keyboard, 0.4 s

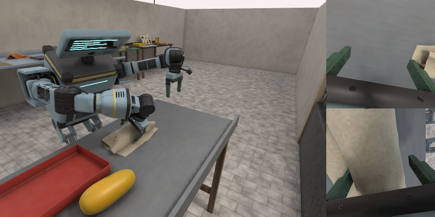R -153 496 792, -43 85 30, -70 -53 48, 103. L 74 363 1015, 1 100 0, -57 0 -82, 110. Base. Camera 541, 1 42 91, 100 -3 0

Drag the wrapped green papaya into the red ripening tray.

R> d2 f3 s1 k14 l20
